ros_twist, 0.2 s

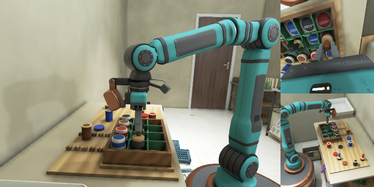R 573 170 141, -1 0 -100, 12 99 0, 23. Camera 619 707 366, -9 -97 -21, -100 9 3

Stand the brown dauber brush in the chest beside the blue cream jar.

twist: {linear: {x: 0.001, y: 0.002, z: -0.095}, angular: {x: 0.00, y: 0.00, z: 0.00}}
gripper: {position: 0.017}
